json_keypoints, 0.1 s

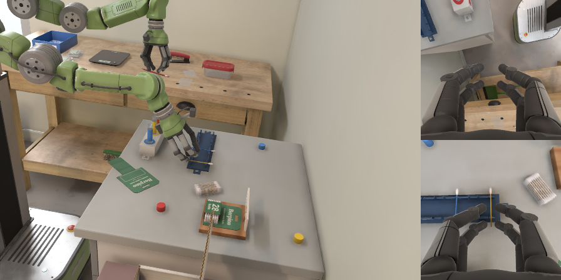R 712 -127 47, 58 0 -82, 1 -100 0, 14, tips 18 -15 146, 18 15 146, -18 15 146, -18 -15 147. L 496 245 176, 8 -14 -99, -97 22 -11, 25, tips 18 21 147, 18 -20 147, -18 -20 147, -18 20 147. Base. Camera 831 -1124 679, -5 87 -50, 99 13 11
{"right": {"points": [643.1, -127.3, 144.8, 712.2, -109.8, 46.7, 712.5, -143.9, 46.7], "thumb": [18.5, -15.1, 146.3], "index": [18.4, 15.0, 146.4], "middle": [-18.4, 14.6, 146.0], "ring": [-18.4, -14.8, 146.5]}, "left": {"points": [486.7, 261.0, 294.8, 474.0, 249.6, 173.9, 517.6, 239.5, 178.7], "thumb": [18.4, 20.7, 146.6], "index": [18.4, -20.3, 146.9], "middle": [-18.4, -20.3, 146.9], "ring": [-18.4, 20.2, 146.9]}, "base": [0.0, 0.0, 0.000]}

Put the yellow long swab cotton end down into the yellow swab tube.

{"right": {"points": [643.3, -126.9, 134.8, 712.5, -109.4, 36.8, 712.7, -143.4, 36.8], "thumb": [18.5, -15.4, 146.3], "index": [18.4, 15.1, 146.4], "middle": [-18.4, 14.7, 146.0], "ring": [-18.4, -15.4, 146.5]}, "left": {"points": [486.7, 261.2, 294.8, 473.7, 249.8, 173.9, 517.8, 239.5, 178.7], "thumb": [18.4, 20.6, 146.7], "index": [18.4, -20.7, 147.0], "middle": [-18.4, -20.7, 147.0], "ring": [-18.4, 20.6, 147.0]}}
